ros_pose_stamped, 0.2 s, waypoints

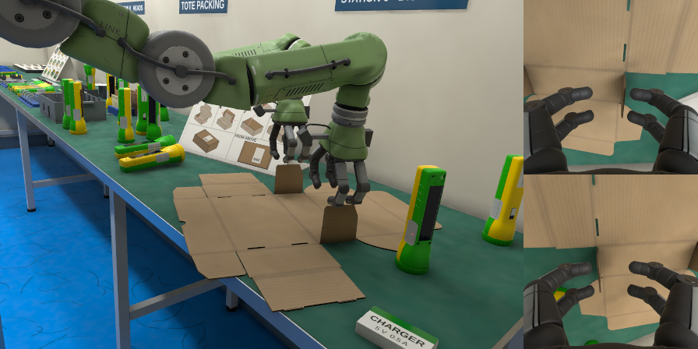R 585 -109 91, 1 14 -99, -1 99 14, 46, tips 18 -31 131, 18 31 131, -18 31 131, -18 -32 131. L 583 116 92, 1 -15 -99, -1 99 -15, 47, tips 18 32 130, 18 -31 130, -18 -31 130, -18 32 131. Base. Camera 222 -737 355, 31 90 -31, 95 -30 7
right_pose: {position: {x: 0.5849, y: -0.1091, z: 0.0914}, orientation: {x: -0.005, y: 0.997, z: 0.071, w: 0.004}}
right_gripper: {position: 0.0464}
right_thumb: {thumb_x: 0.0185, thumb_y: -0.0313, thumb_z: 0.1306}
right_index: {index_x: 0.0184, index_y: 0.0311, index_z: 0.1306}
right_middle: {middle_x: -0.0184, middle_y: 0.0311, middle_z: 0.1306}
right_ring: {ring_x: -0.0184, ring_y: -0.0317, ring_z: 0.1310}
left_pose: {position: {x: 0.5832, y: 0.1165, z: 0.0921}, orientation: {x: -0.007, y: 0.997, z: -0.073, w: 0.004}}
left_gripper: {position: 0.0468}
left_thumb: {thumb_x: 0.0184, thumb_y: 0.0316, thumb_z: 0.1304}
left_index: {index_x: 0.0184, index_y: -0.0311, index_z: 0.1304}
left_middle: {middle_x: -0.0184, middle_y: -0.0311, middle_z: 0.1304}
left_ring: {ring_x: -0.0184, ring_y: 0.0318, ring_z: 0.1309}
base: {forward: 0.0000, left: 0.0000, turn_left: 0.000}

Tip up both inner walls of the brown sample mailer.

right_pose: {position: {x: 0.5624, y: -0.1546, z: 0.0935}, orientation: {x: -0.005, y: 0.998, z: 0.070, w: 0.000}}
right_gripper: {position: 0.0465}
right_thumb: {thumb_x: 0.0185, thumb_y: -0.0317, thumb_z: 0.1303}
right_index: {index_x: 0.0184, index_y: 0.0312, index_z: 0.1306}
right_middle: {middle_x: -0.0184, middle_y: 0.0312, middle_z: 0.1306}
right_ring: {ring_x: -0.0184, ring_y: -0.0311, ring_z: 0.1310}
left_pose: {position: {x: 0.5599, y: 0.1615, z: 0.0943}, orientation: {x: -0.006, y: 0.997, z: -0.072, w: -0.001}}
left_thumb: {thumb_x: 0.0184, thumb_y: 0.0309, thumb_z: 0.1309}
left_index: {index_x: 0.0184, index_y: -0.0313, index_z: 0.1304}
left_middle: {middle_x: -0.0184, middle_y: -0.0313, middle_z: 0.1304}
left_ring: {ring_x: -0.0184, ring_y: 0.0308, ring_z: 0.1309}
